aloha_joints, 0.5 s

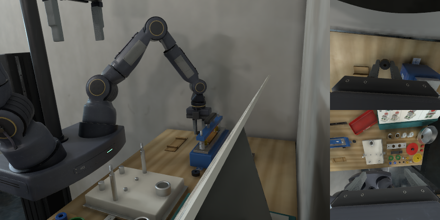R joints -36 5 -8 75 -18 108 23, 360 -181 478, 0 0 -100, 0 -100 0, 110. L joints 19 37 -23 99 -4 34 57, 402 453 28, 0 0 -100, 100 0 0, 29. Torso joints 550. Base. Camera 764 -595 445, -44 86 -26, 90 44 -7
[0.335, 0.649, -0.399, 1.724, -0.072, 0.595, 0.991, 0.26, -0.623, 0.096, -0.140, 1.307, -0.312, 1.893, 0.405, 1.00, 0.550, 0.000, 0.000, 0.000]

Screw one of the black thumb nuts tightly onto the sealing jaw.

[0.088, 0.535, -0.579, 1.609, -0.010, 0.875, 1.621, 0.17, -0.622, 0.097, -0.140, 1.306, -0.312, 1.893, 0.405, 1.00, 0.550, 0.000, 0.000, 0.000]
